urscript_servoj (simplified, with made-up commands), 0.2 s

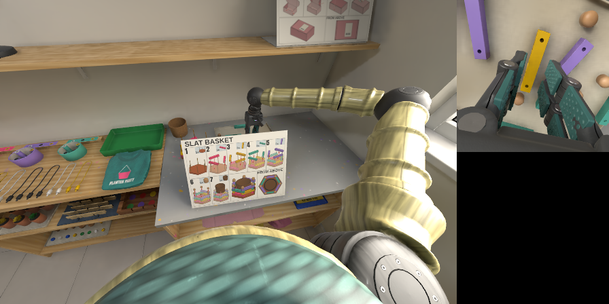R joints 104 62 66 105 -86 -79 47, 713 -383 75, -1 -1 -100, 9 100 -1, 27. Torso joints 584. Base. Head -20 47. Camera 125 -28 652, 64 -23 -73, -34 -94 0
servoj([1.8223, 1.0821, 1.1598, 1.8374, -1.5038, -1.3704, 0.8184])
rq_move(193)
set_torso([0.584])
set_base([0.000, 0.000, 0.0000])
set_head([-0.3496, 0.8199])

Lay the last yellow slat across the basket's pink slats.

servoj([1.8045, 1.0760, 1.1422, 1.8333, -1.5179, -1.3399, 0.8228])
set_base([0.000, 0.000, 0.0001])
